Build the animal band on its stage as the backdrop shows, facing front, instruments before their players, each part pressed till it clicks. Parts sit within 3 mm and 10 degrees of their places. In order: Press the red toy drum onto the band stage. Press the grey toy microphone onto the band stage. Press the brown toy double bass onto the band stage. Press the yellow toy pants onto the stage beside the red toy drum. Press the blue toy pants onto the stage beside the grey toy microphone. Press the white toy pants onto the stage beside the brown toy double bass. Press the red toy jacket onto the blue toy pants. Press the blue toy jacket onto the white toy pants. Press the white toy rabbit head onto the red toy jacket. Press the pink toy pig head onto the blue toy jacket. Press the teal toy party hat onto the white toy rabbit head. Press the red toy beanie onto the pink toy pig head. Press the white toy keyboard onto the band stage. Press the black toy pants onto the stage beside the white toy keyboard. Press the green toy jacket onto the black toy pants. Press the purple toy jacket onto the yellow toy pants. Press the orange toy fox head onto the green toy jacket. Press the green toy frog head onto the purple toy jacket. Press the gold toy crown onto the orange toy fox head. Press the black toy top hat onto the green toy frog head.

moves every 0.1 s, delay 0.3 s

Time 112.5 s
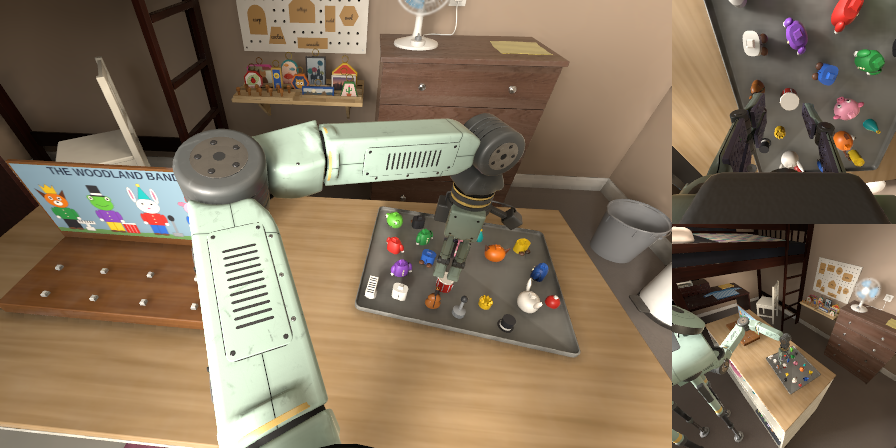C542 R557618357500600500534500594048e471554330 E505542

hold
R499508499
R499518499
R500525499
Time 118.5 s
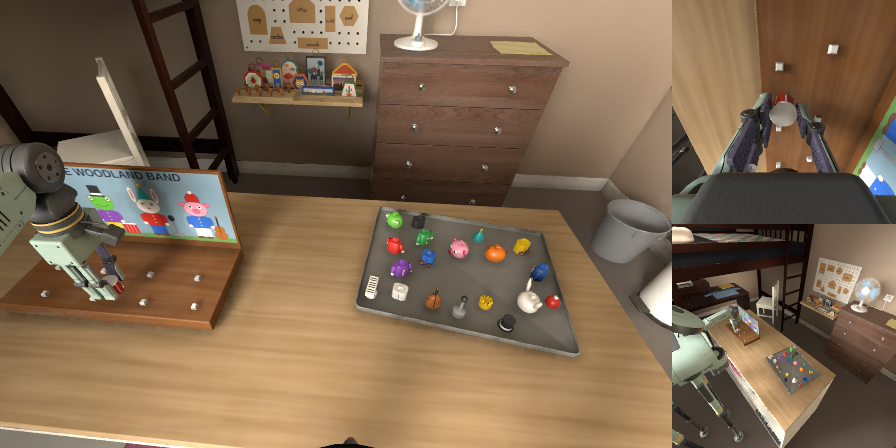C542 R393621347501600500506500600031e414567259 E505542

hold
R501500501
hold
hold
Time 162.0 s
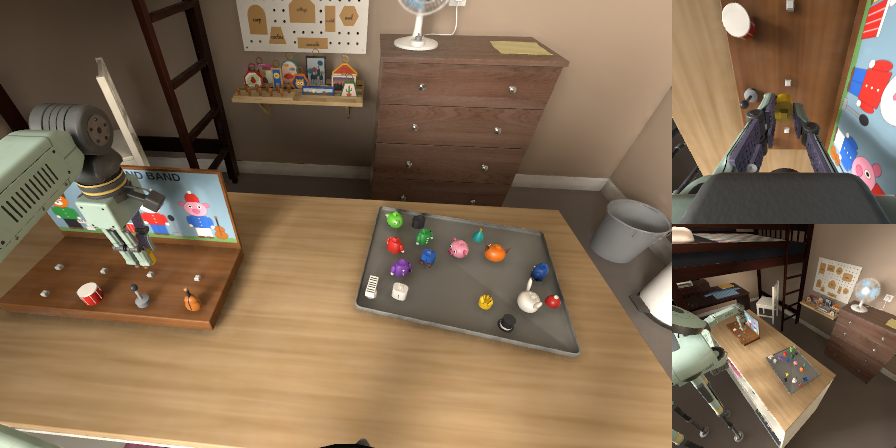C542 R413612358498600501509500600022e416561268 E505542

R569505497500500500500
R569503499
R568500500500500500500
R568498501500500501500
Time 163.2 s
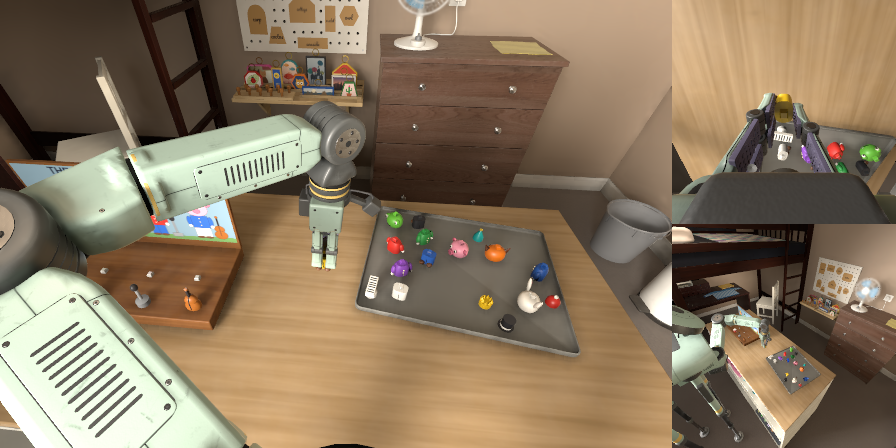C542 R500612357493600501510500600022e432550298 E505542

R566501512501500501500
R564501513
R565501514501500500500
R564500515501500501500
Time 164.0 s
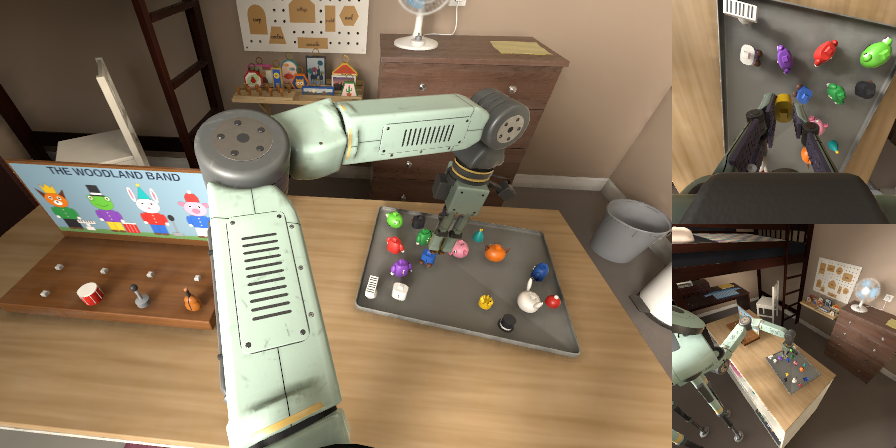C542 R557611367490599500509501600022e477548330 E505542

R561495521
R557496520
R549497519
R541499517501500501500
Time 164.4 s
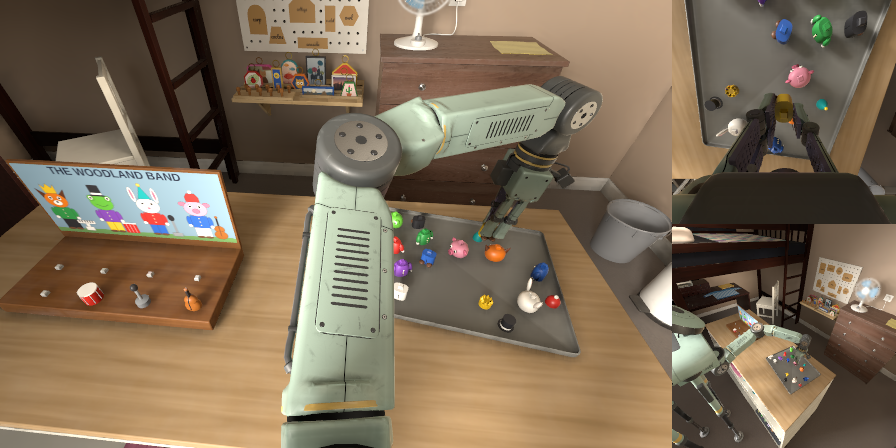C542 R585609375488599500509501600022e507551335 E505542

R529502513
R520505510
R516505509
R512512507501501501500
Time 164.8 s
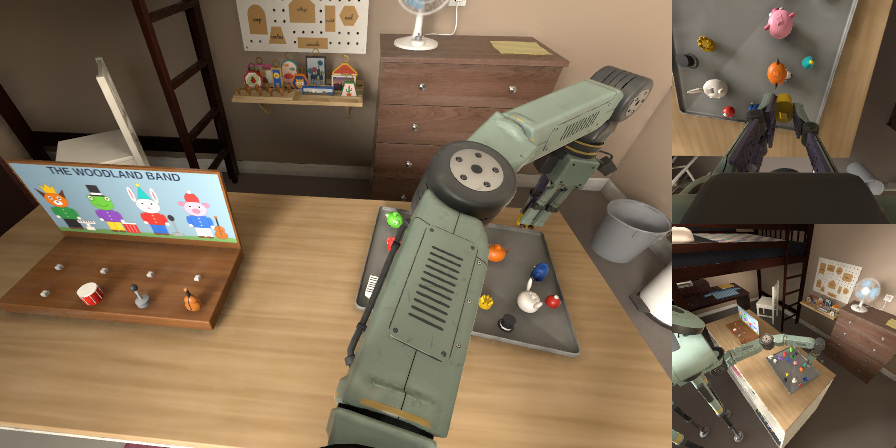C542 R603608381487599500509501600022e538557330 E505542

R508522504e530520481
R503533504501500501500e501516501
R500540503
R499536502
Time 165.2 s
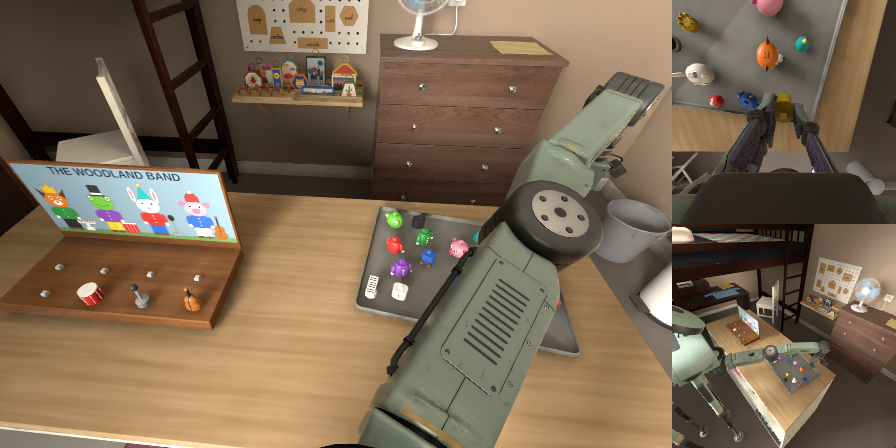C542 R612612384487599501510501599022e558564319 E505542

R500526500
R500514500
R499506500
hold
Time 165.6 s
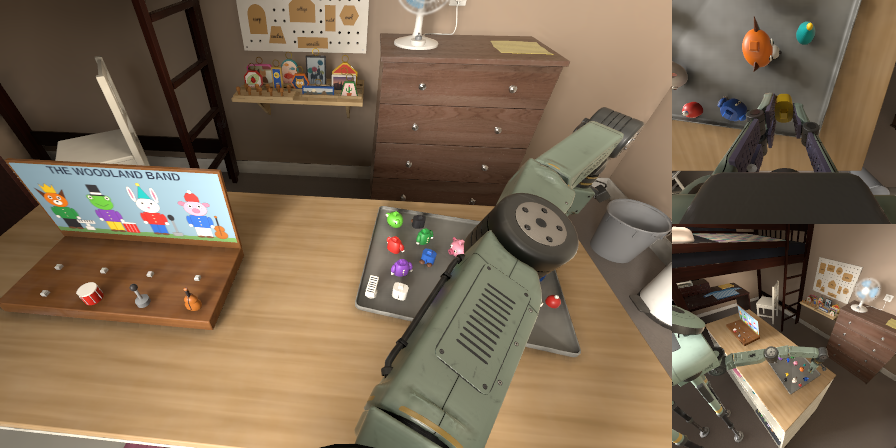C542 R612627385486599501510500600022e556570322 E505542

hold
hold
R500501501
R500503501500500500515
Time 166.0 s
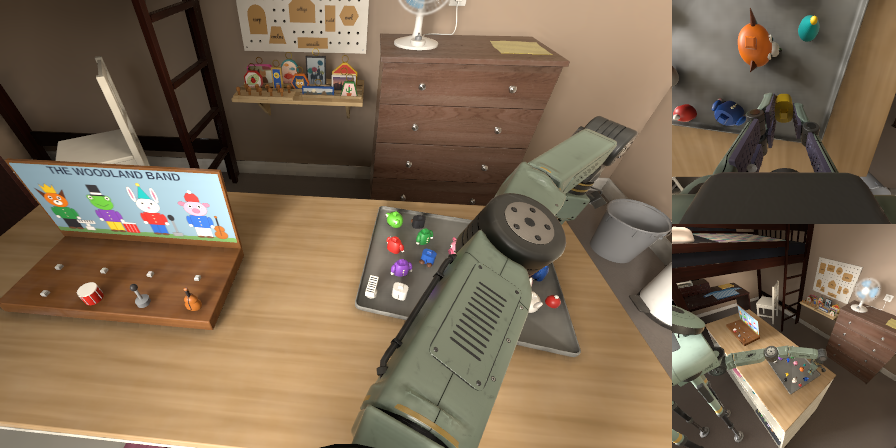C542 R612629385486599501510500600022e554571323 E505542

R500503500
hold
hold
hold
hold
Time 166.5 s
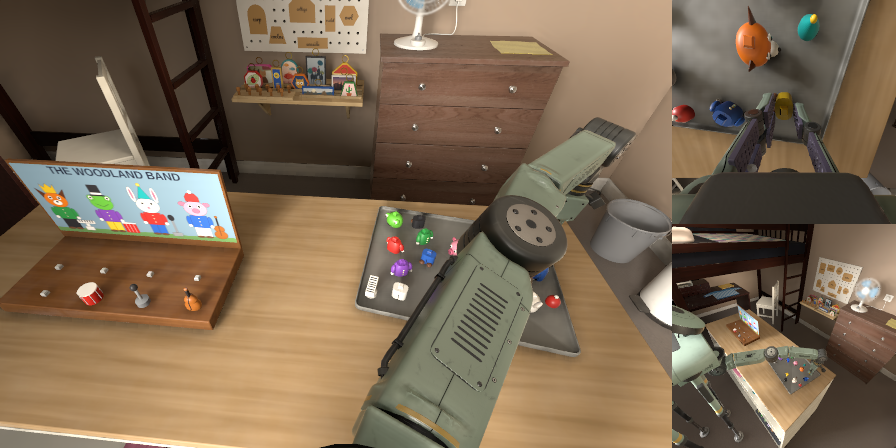C542 R612630385486599501510500600028e554572323 E505542

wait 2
R500499500
R500494500
R500488500500500498500
R501481500500500495500
R500477500499500493500
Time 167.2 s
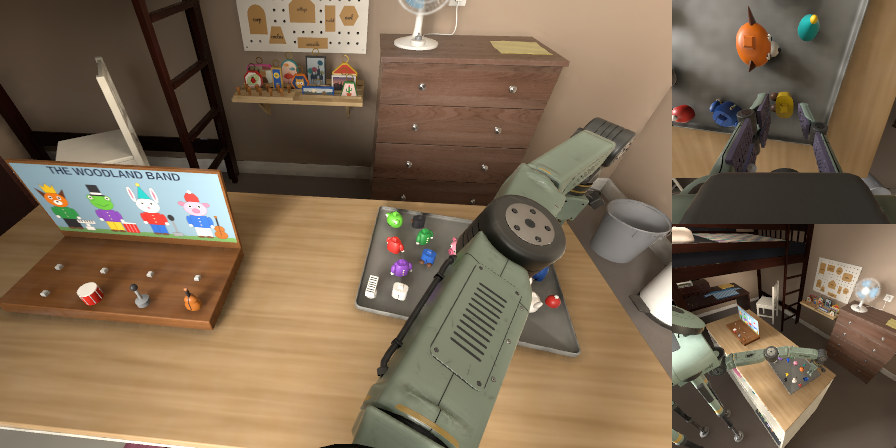C542 R612630385486599501510500600037e554572323 E505542

R500475499499500492500
R500477500499500492500
R500486500499500494500
R500496500
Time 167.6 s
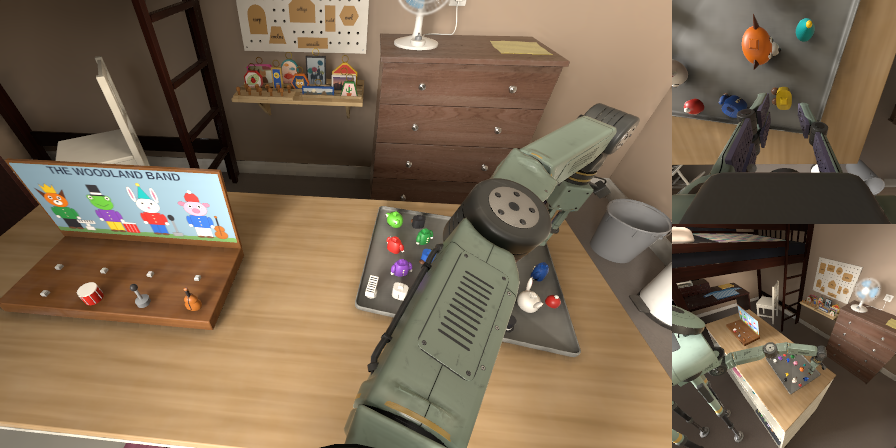C542 R613623385492600501510500600037e548567326 E505542

hold
hold
R498504500500501500500
R496508500500502500500
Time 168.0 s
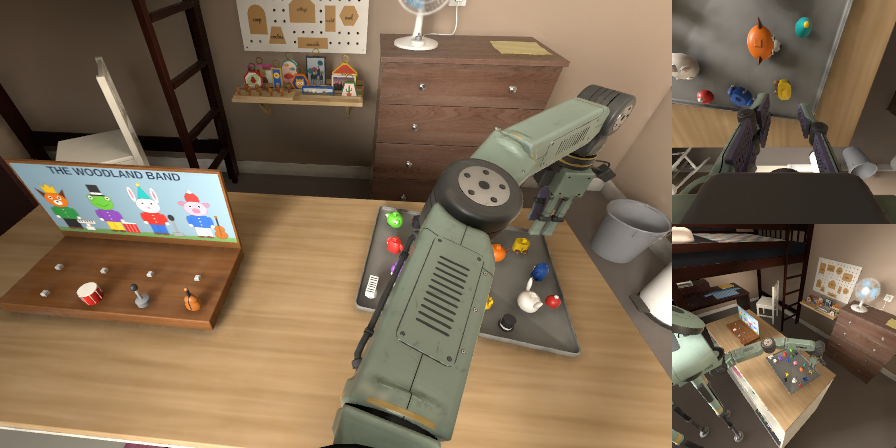C542 R612616385500600500510500600037e541563329 E505542

R496508501
R498505501
R499503500
hold
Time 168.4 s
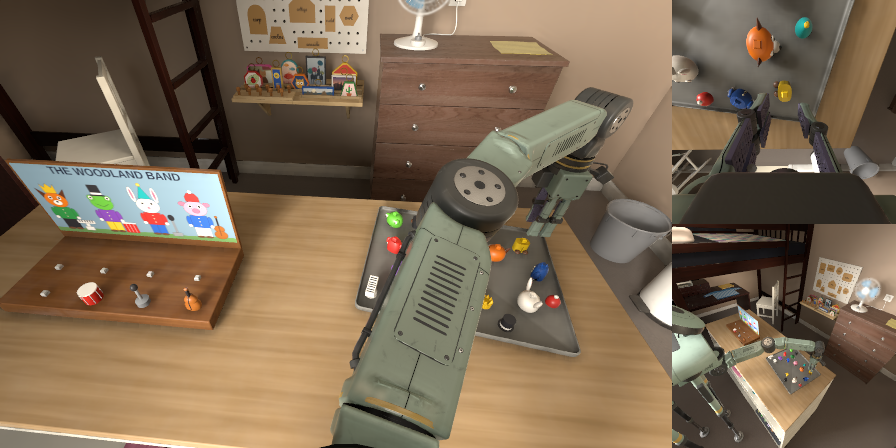C542 R612618385500600500511500599037e540563330 E505542

hold
hold
R500507500
R499515501500499500500
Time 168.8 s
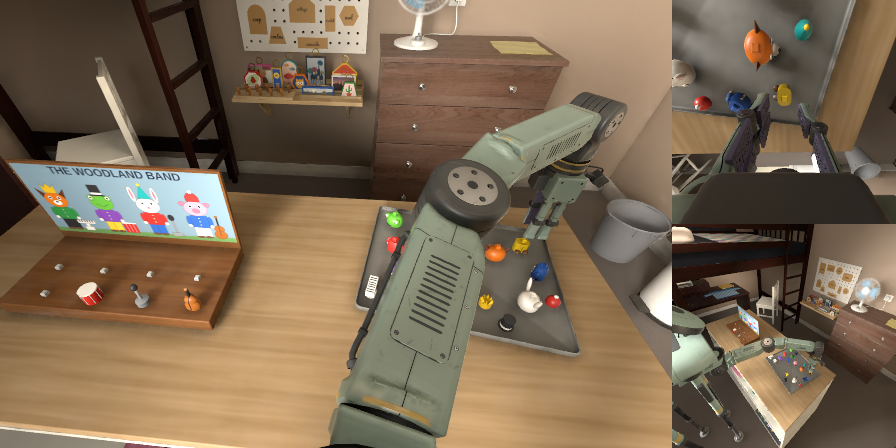C542 R611619385500600500512500599037e539564331 E505542

R499522501
R499523501
R500520500
R500515500500500500475
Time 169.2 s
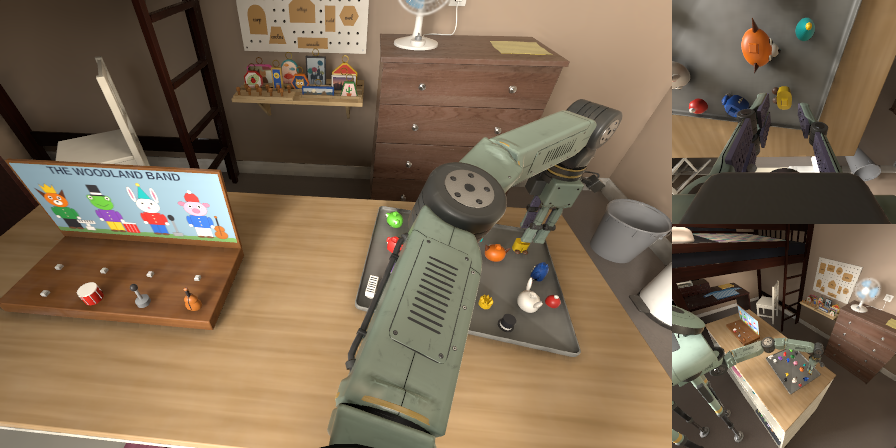C542 R611624386500600500511500599037e539565331 E505542

R500508500
R500503500
R500501500
hold
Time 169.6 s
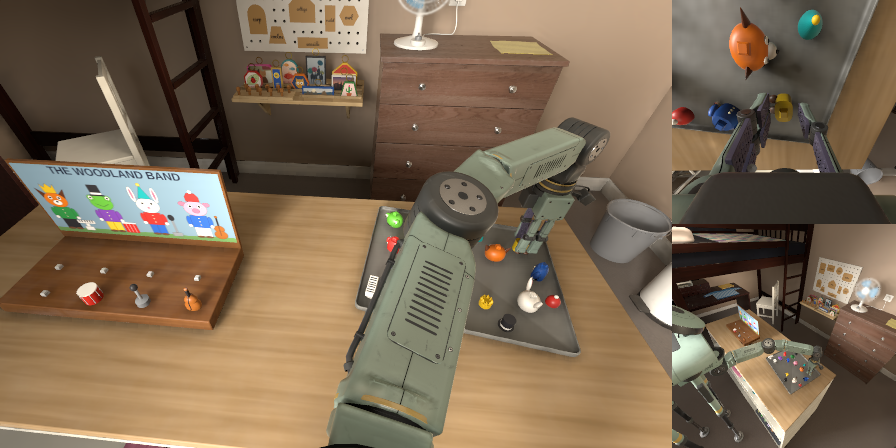C542 R611631386500600500511500599036e538569332 E505542

hold
hold
R500499500
R500497500
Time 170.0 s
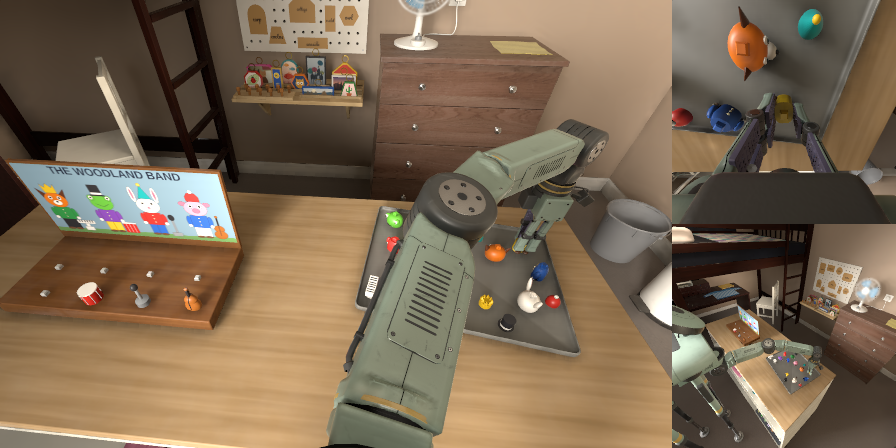C542 R611632386500600500511500599022e538569332 E505542

R500490500
R500482500
R500476500
R500474499
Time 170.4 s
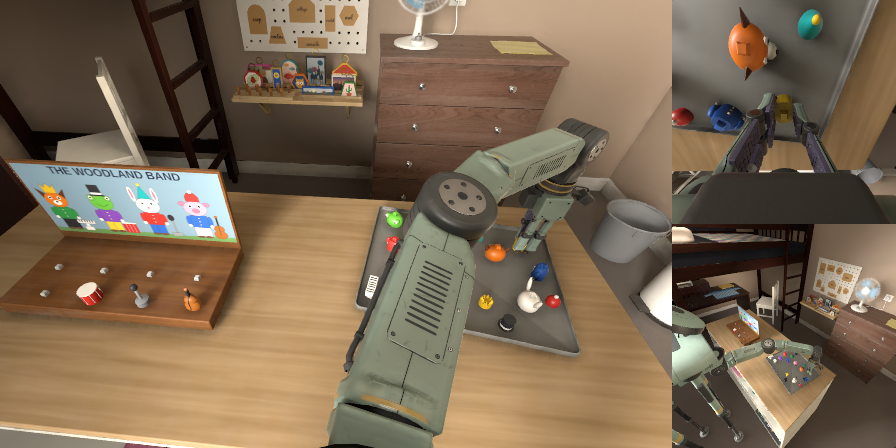C542 R611631386500600500511500599022e538569332 E505542

R500477500
R500481500
R500489500
hold
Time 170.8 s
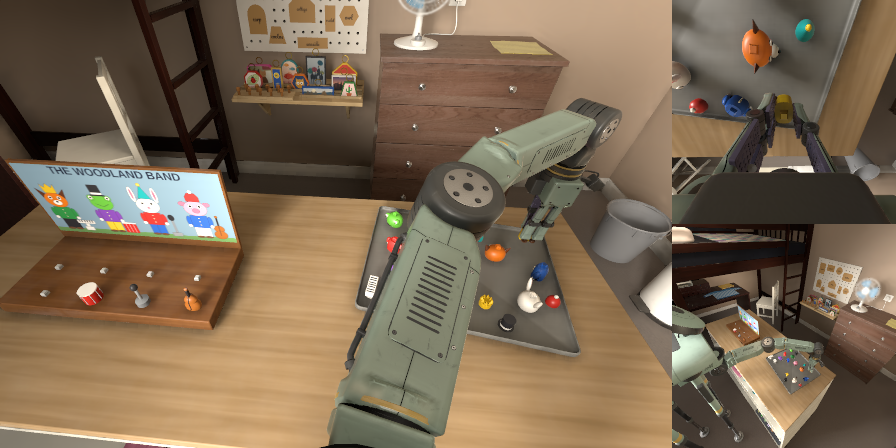C542 R611621385500600500511500599022e538565331 E505542

hold
hold
R493497497
R484494494
R469492490
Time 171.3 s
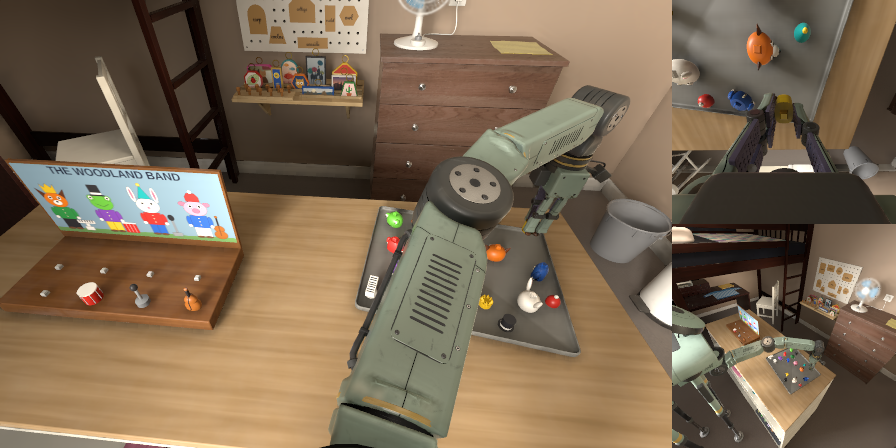C542 R611617386500600500511500599022e539563330 E505542

R457493484
R444494480
R438496479
R435497479
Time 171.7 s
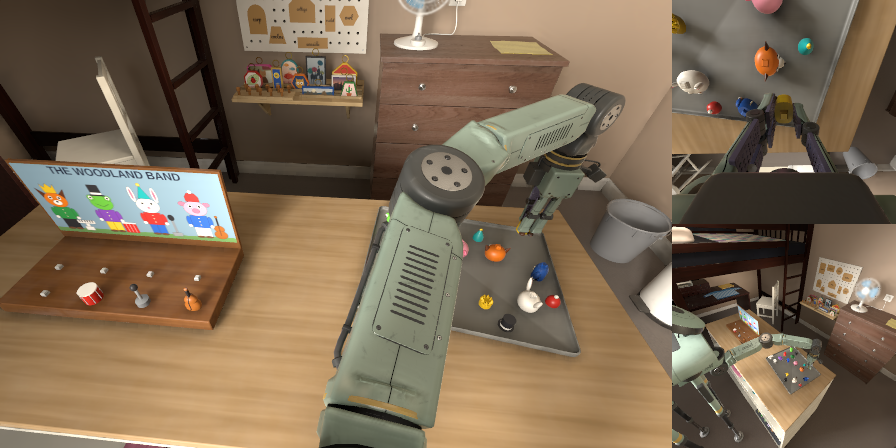C542 R604615383500600501511499599022e528559334 E505542

R433499479
R434500481
R434501483
R433501484
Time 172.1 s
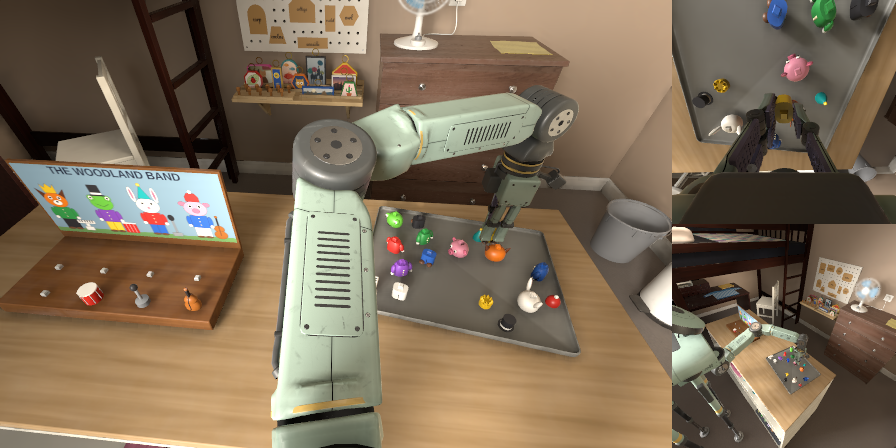C542 R582613376501600501511499599022e496553335 E505542

R433500484
R433501485
R433501487
R432502488
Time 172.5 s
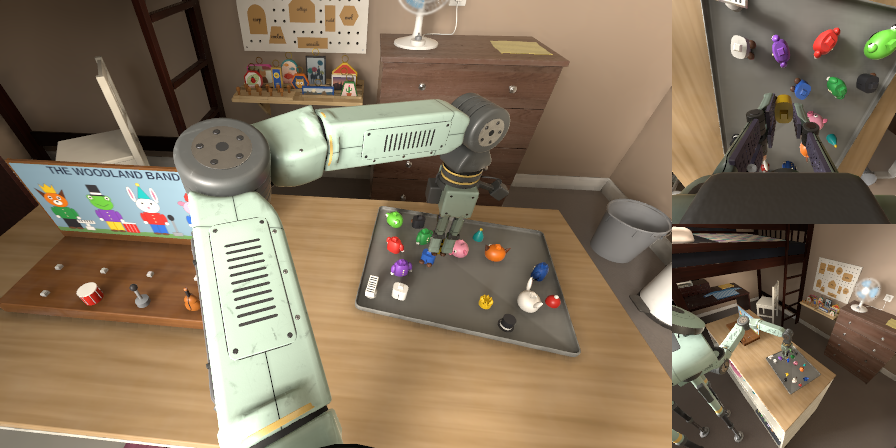C542 R550613367501600501511499599022e468550327 E505542

R431502489
R432503490
R432504492
R432504493
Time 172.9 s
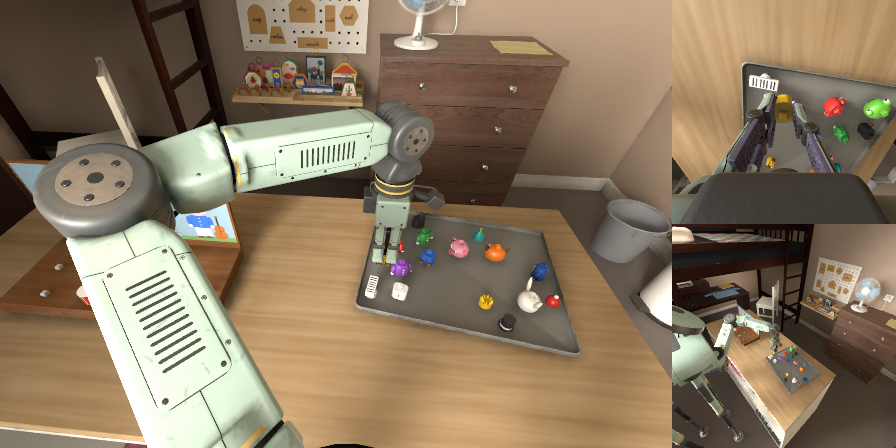C542 R521614361501600501511499599022e445550312 E505542

R431504494
R433504496
R431504497
R431503498500499501500
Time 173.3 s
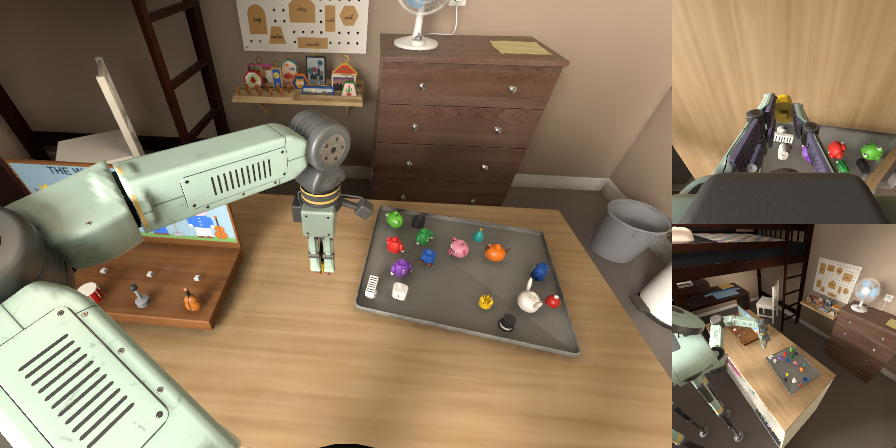C542 R492615357501600500511500599022e428553292 E505542

R431502499
R432501501
R433501502
R431501503
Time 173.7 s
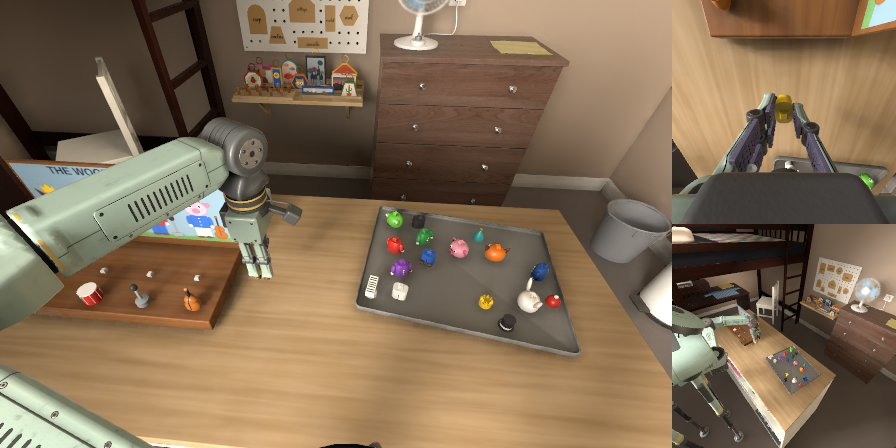C542 R463617355501600500510500599022e419557276 E505542

R431501504
R431501506
R432502508
R434504510
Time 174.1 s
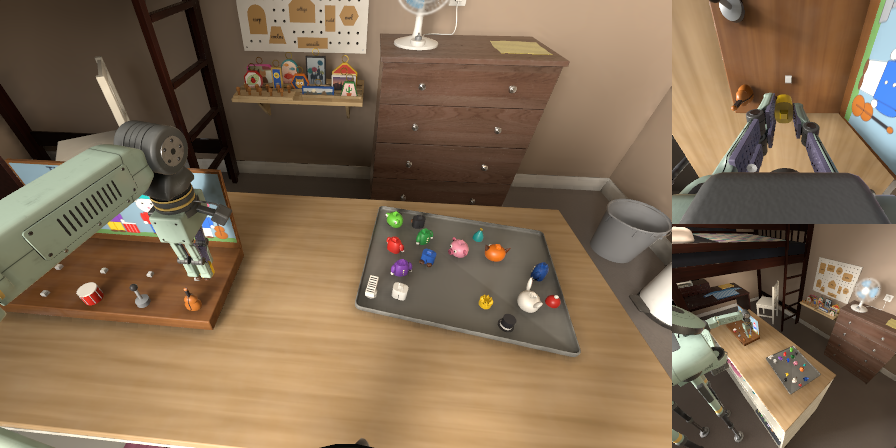C542 R433618356501600500510500600022e416561267 E505542

R434505511
R439506511
R449507510
R463507508
